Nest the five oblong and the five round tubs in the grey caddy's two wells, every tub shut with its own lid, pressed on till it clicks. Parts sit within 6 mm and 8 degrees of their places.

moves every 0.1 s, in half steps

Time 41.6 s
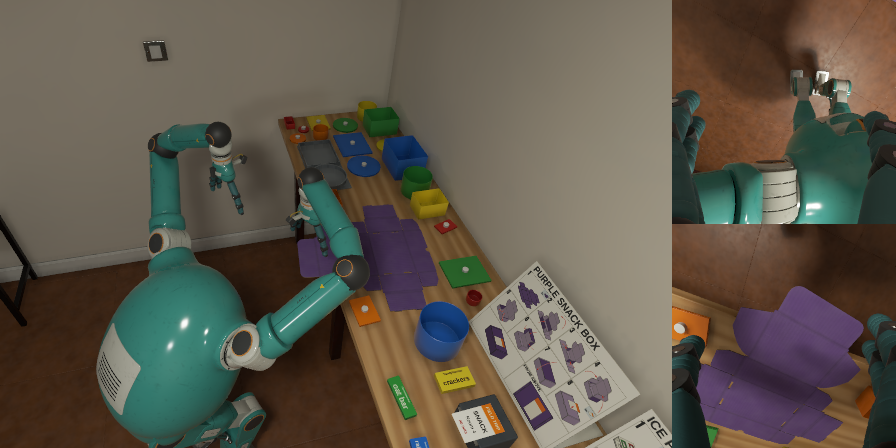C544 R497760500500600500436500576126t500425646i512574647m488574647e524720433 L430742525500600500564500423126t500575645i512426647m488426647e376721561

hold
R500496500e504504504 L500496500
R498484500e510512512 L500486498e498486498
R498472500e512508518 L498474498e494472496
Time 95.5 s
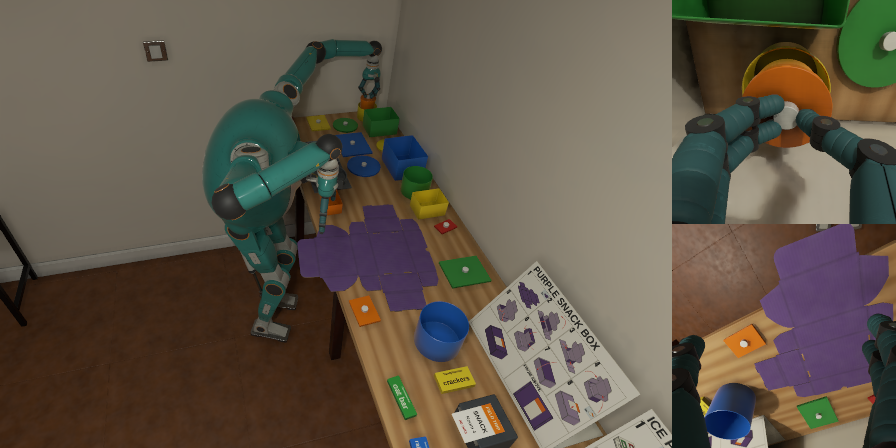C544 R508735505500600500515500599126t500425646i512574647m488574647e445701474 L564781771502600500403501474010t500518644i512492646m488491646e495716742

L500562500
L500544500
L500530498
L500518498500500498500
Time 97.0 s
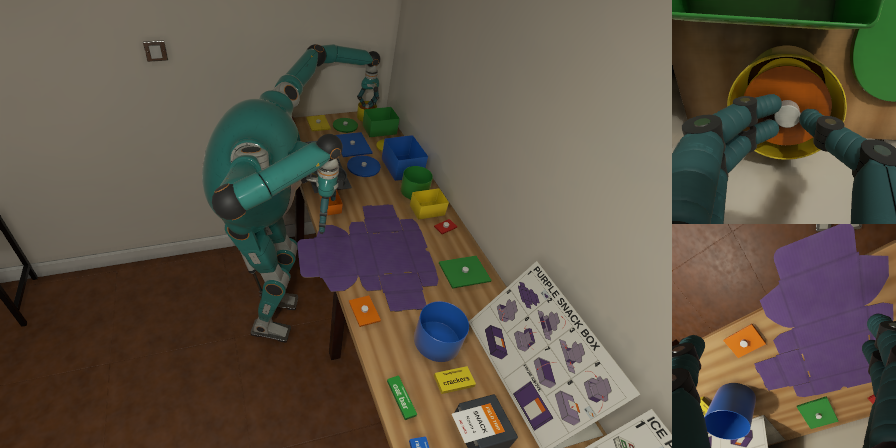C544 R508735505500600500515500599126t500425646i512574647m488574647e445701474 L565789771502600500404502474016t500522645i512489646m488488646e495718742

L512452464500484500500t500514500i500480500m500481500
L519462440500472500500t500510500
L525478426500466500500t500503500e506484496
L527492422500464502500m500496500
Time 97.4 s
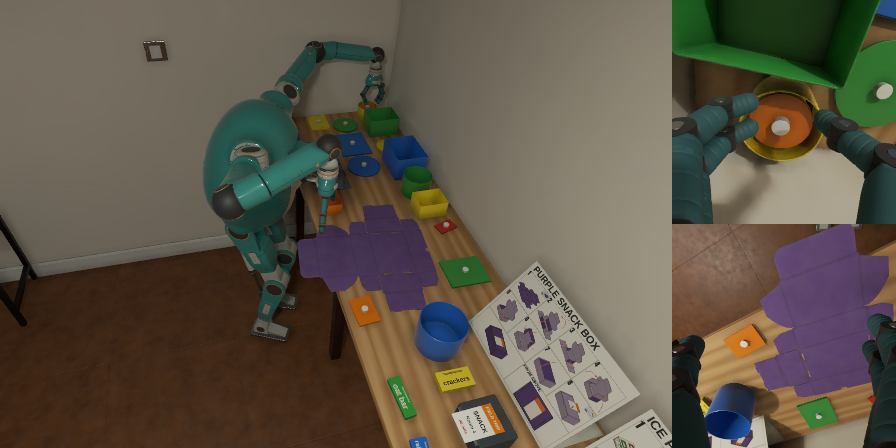C544 R508735505500600500515500599126t500425646i512574647m488574647e445701474 L568781760502600500410502456045t500533645i512471646m488470646e494714742

L529498418498464500500t500499501
L529504418498462500500
L529500420498462500500
L527500420498462500500
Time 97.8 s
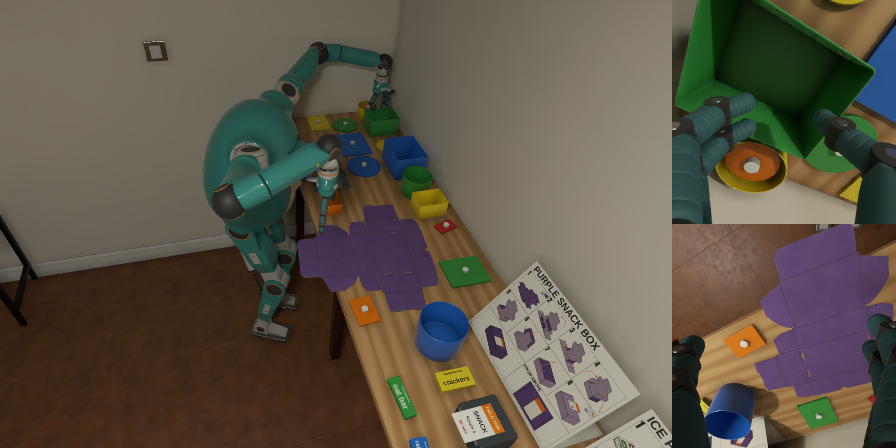C544 R508735505500600500515500599126t500425646i512574647m488574647e445701474 L574781744501600500423501436046t500532646i512469646m488469646e499715740

L527498420500462500500
L527500420500462500500
L527504418498464500500
L527510420498464500500
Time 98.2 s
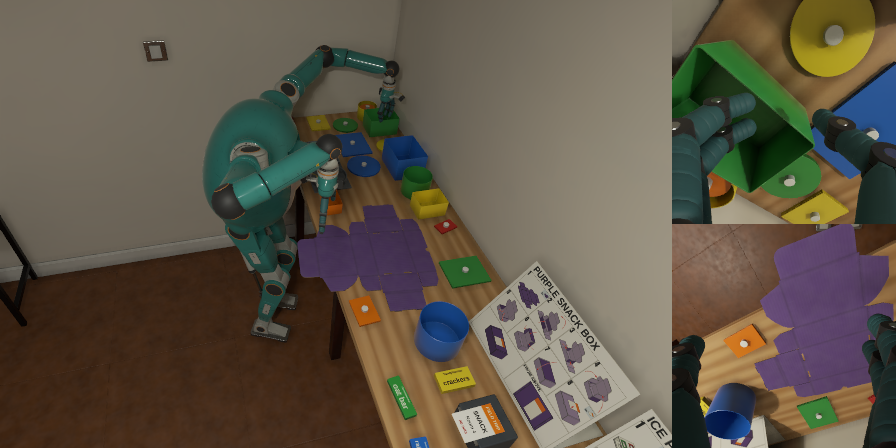C544 R508735505500600500515500599126t500425646i512574647m488574647e444701474 L580781726501600499445500417046t500532646i512469646m488469646e506717737

L527522422500464500500e540512477
L525536428500466500500
L519534442498472500500
L513522460498480498500
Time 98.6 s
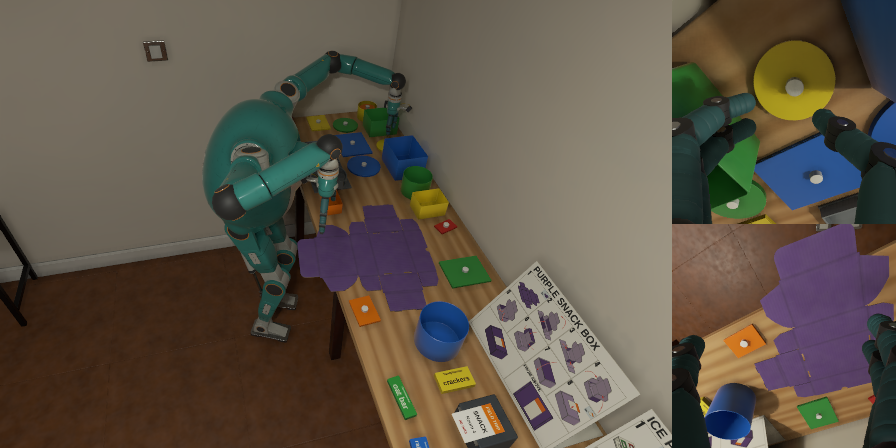C544 R508735505500600500515500599126t500425646i512574647m488574647e445701474 L585787708500600499470499405046t500532646i512469646m488469646e514721732

L508514480
L502506494500498500500
hold
hold
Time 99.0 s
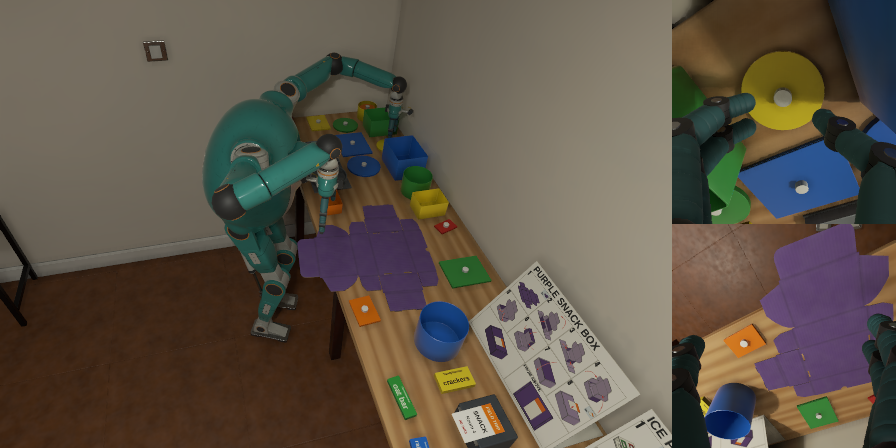C544 R508735505500600500515500599126t500425646i512574647m488574647e445701474 L586789705501600499474499403046t500532646i512469646m488469646e515722731

L496518502t500495500i500503501m500503501
L492538500i500504501m500504501
L490554500t500494499i500504500m500505500
L490558500t500494500i500505500m500506500
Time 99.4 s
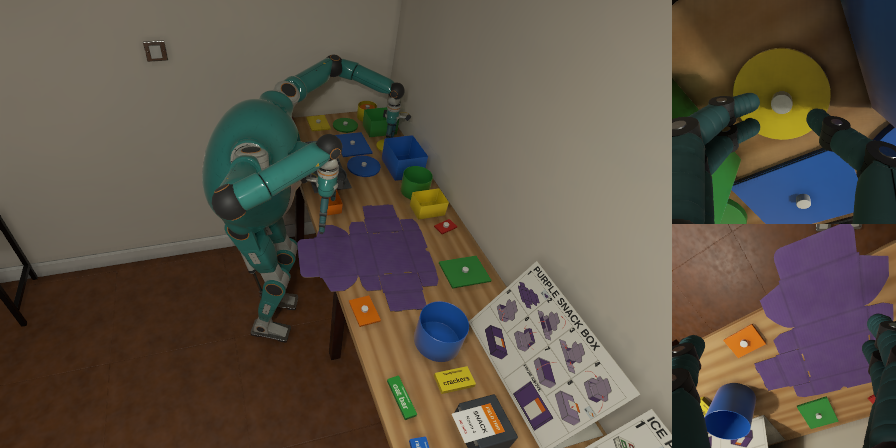C544 R508735505500600500515500599126t500425646i512574647m488574647e445701474 L585798705501600498474499403036t500526645i512473647m488473647e515724732

L494548500t500495500i500506500m500506500
L498534500t500495500m500505500
L500520500t500495500i500505500m500505500
L500510500t500495500i500506500m500506500
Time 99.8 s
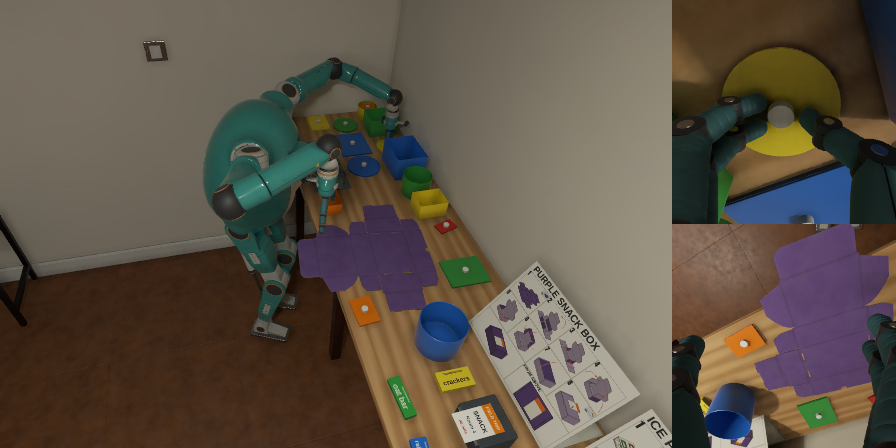C544 R508735505500600500515500599126t500425646i512574647m488574647e445701474 L584804705501600499474499403024t500520645i512479647m488479647e515728732

Lt500495500m500505500
Lt500495500i500506500m500505500
Lt500495500i500506500m500506500
Lt500500499i500506500
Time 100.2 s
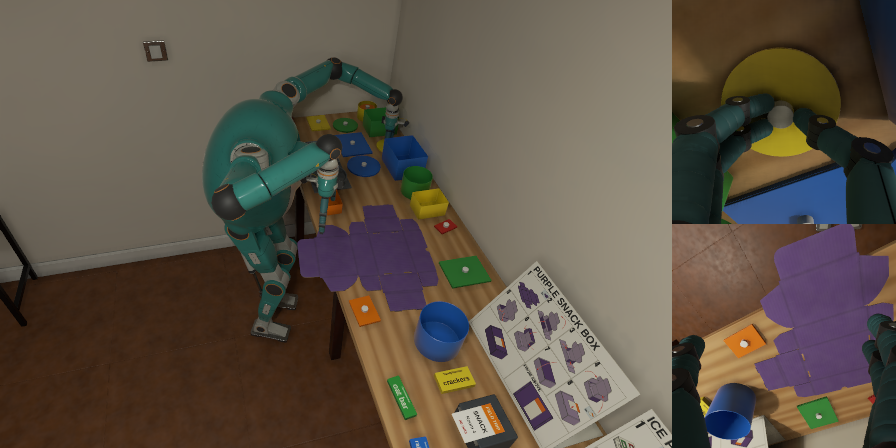C544 R508735505500600500515500599126t500425646i512574647m488574647e445701474 L585804705501600499474499403015t500517646i512485647m488485647e515728731

Lt500501500i500503500m500501500
Lt500490496i500507497m500507497
Lt500479491i500513494m500513494
Lt500473486i500518491m500518491
Lt500475487m500518492
hold
L500494502t500477488
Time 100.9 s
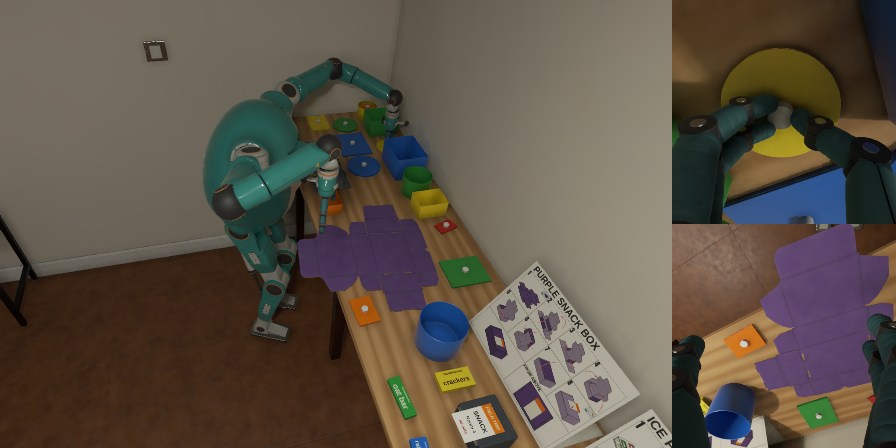C544 R508735505500600500515500599126t500425646i512574647m488574647e445701474 L584804705501600498474499403010t500514645i512487646m488486646e515728731

L498474502
L498448504500502500500
L496424514500512500500
L492412526500522500500e478458510
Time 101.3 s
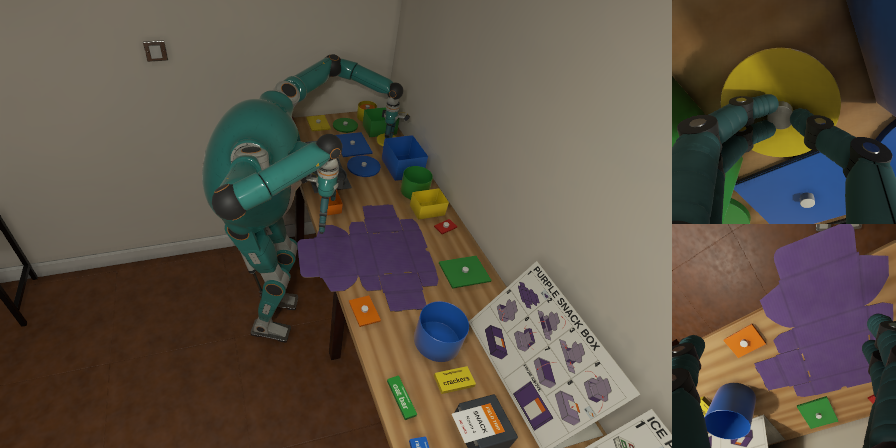C544 R508735505500600500515500599126t500425646i512574647m488574647e445701474 L584794707501600499470499405010t500514645i512487646m488486646e513723733

L488416532500526500500
L486428534500526502500
L486460538500530502500
L487482542500532500500
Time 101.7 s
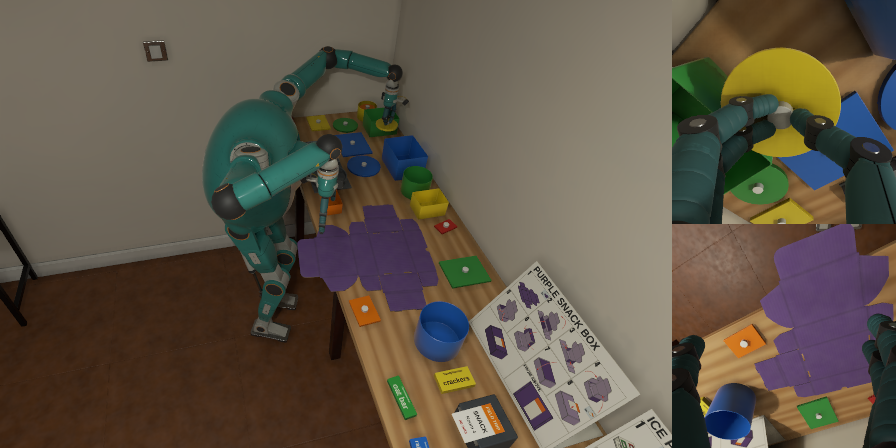C544 R508735505500600500515500599126t500425646i512574647m488574647e445701474 L581779715501600498451499413010t500514645i512487646m488486646e508717735

L485496544500534500500
L485498546500534500500
L485500546500534500500
L485500544500534500500
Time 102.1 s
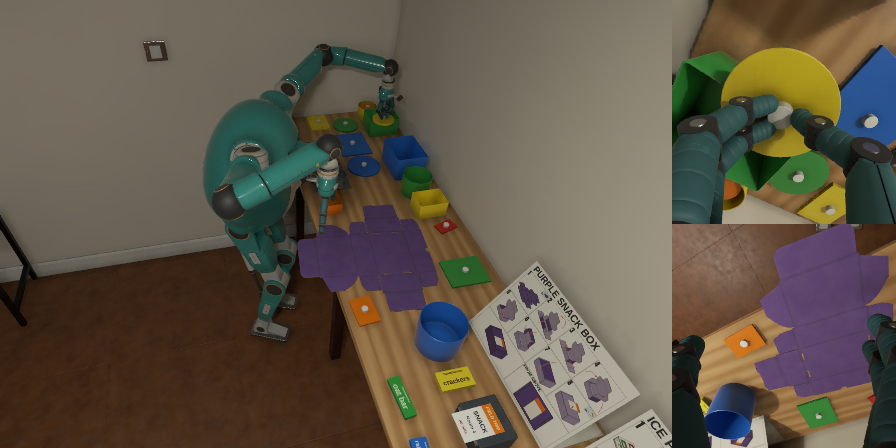C544 R508735505500600500515500599126t500425646i512574647m488574647e445701474 L578778725501600498430499429010t500514645i512487646m488486646e503715738

L485500544502534500500
L487500544502534500500
L485500544500534500500
L485500542500536502500
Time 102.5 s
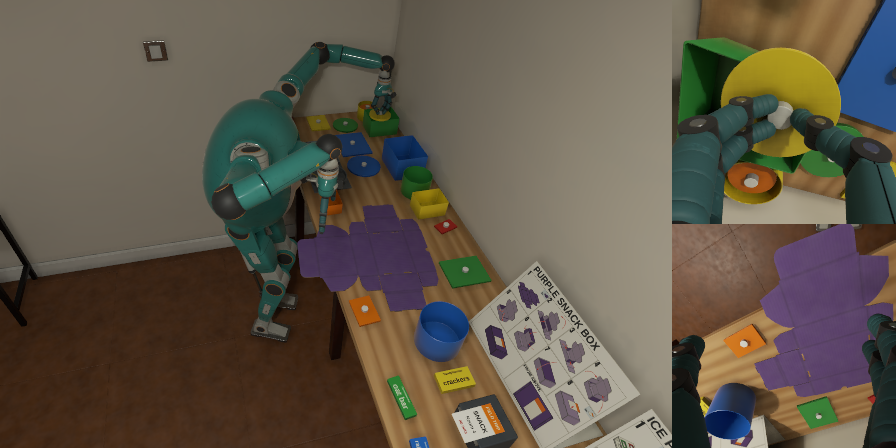C544 R508735505500600500515500599126t500425646i512574647m488574647e445701474 L575778733501600499416500446010t500514645i512487646m488486646e499714740

L485498542500534500500
L487498540500530500500
L488498532500524500500
L492500522500518500500
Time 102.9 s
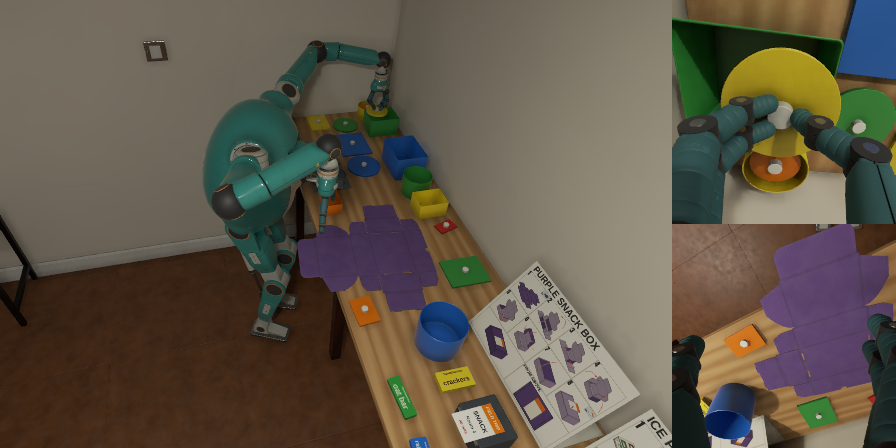C544 R508735505500600500515500599126t500425646i512574647m488574647e445701474 L571778743501600498405501470010t500514645i512487646m488486646e496713741

hold
hold
L500500500
hold
L498500504
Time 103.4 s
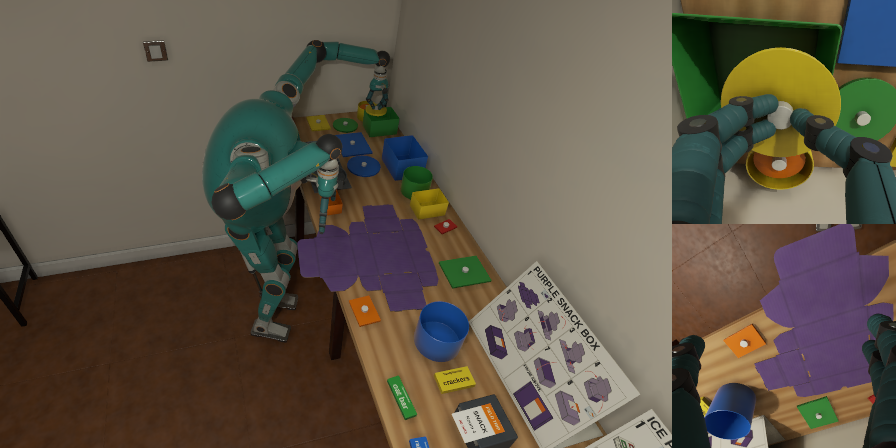C544 R508735505500600500515500599126t500425646i512574647m488574647e445701474 L571778744501600499404501474010t500514645i512487646m488486646e495713741

L494496520504500502500
L489494540506500502500
L483494562506500502500
L477496578506500502500
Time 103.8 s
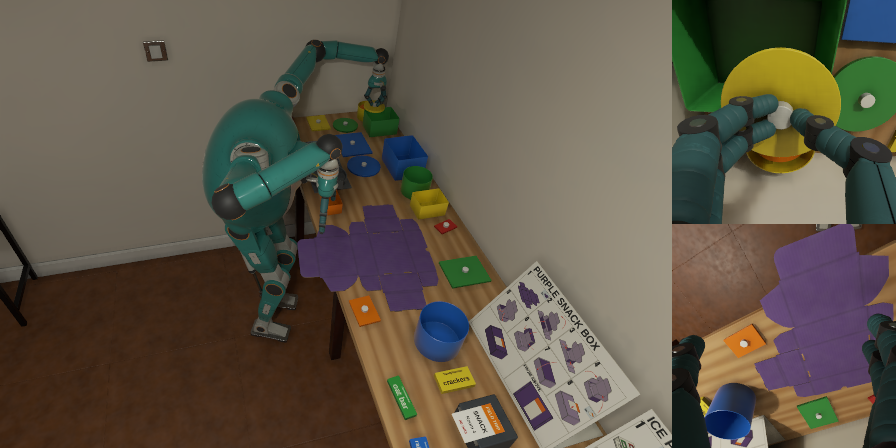C544 R508735505500600500515500599126t500425646i512574647m488574647e445701474 L569777753500600502404501474010t500514645i512487646m488486646e494713741

L475500582508500502500
L477508576508500502500
L485524552508500500500
L492538526506500500500
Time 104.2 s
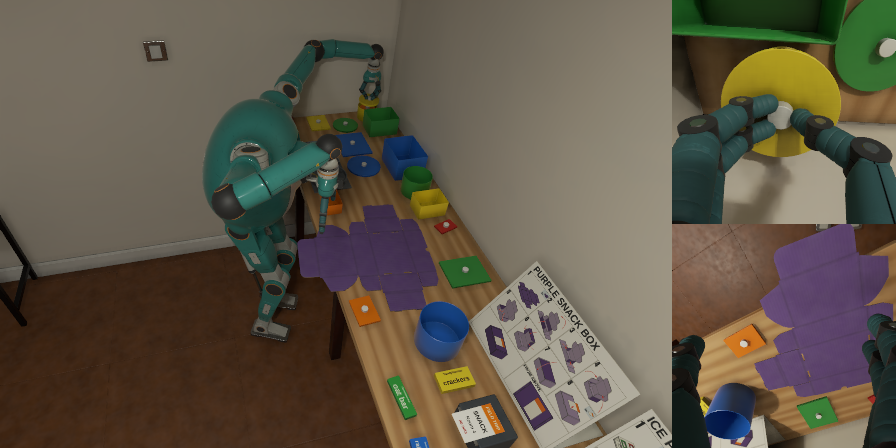C544 R508735505500600500515500599126t500425646i512574647m488574647e445701474 L564780768499600507404501474010t500514645i512487646m488486646e493714742

L496540508504500502500
L500534502
L500522500
L500514500
